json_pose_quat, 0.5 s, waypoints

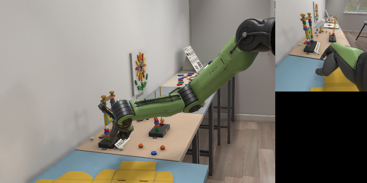R 373 -591 107, 24 -46 -85, -89 -46 -1, 23, tips 15 21 125, 15 74 125, 6 44 74, -10 41 66. Base. Camera 906 374 554, -55 -80 -22, -82 58 -6
{"arm": {"position": [0.373, -0.591, 0.107], "rotation": [0.138, 0.821, -0.502, 0.233], "gripper": 0.023, "thumb": [0.015, 0.021, 0.125], "index": [0.015, 0.074, 0.125], "middle": [0.006, 0.044, 0.074], "ring": [-0.010, 0.041, 0.066]}, "base": [0.000, 0.000, 0.000]}

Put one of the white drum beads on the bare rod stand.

{"arm": {"position": [0.312, -0.658, 0.080], "rotation": [0.212, 0.642, -0.714, 0.184], "middle": [0.006, 0.044, 0.073]}}
